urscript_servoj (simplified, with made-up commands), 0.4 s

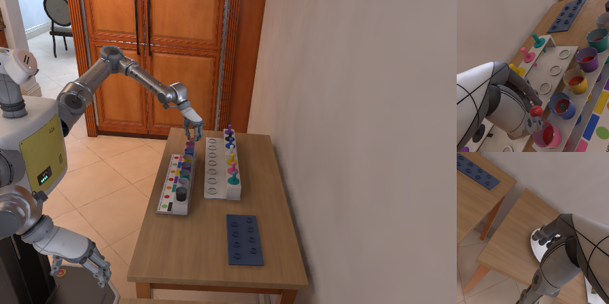R joints -15 89 38 130 -97 78 -143, 406 -387 226, 0 0 -100, 100 0 0, 104, tips 9 -10 133, 25 112 135, 7 113 135, -11 113 131. L joints 51 105 -62 120 97 -35 2, 544 472 140, 1 0 -100, -89 46 -1, 15, tips 16 -34 134, 26 -65 135, 7 -64 135, -11 -47 60. Torso joints 706. Base. Camera 728 -884 908, 0 86 -52, 99 6 10
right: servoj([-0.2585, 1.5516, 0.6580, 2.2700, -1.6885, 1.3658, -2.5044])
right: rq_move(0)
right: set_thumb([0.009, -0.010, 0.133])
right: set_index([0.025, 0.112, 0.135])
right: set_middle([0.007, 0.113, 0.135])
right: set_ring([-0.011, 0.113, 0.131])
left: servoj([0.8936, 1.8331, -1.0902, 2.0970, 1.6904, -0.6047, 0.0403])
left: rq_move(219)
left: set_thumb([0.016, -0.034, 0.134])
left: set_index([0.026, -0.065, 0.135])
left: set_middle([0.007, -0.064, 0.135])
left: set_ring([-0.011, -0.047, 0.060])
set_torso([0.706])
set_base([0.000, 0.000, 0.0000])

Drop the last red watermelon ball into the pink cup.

right: servoj([-0.2583, 1.5524, 0.6568, 2.2697, -1.6891, 1.3651, -2.5042])
left: servoj([0.8485, 1.8543, -1.1114, 2.0656, 1.7576, -0.5579, -0.0697])
left: rq_move(255)
left: set_thumb([0.017, -0.047, 0.130])
left: set_index([0.025, -0.058, 0.133])
left: set_middle([0.007, -0.060, 0.133])
left: set_ring([-0.011, -0.046, 0.061])
set_base([0.000, 0.000, -0.0002])
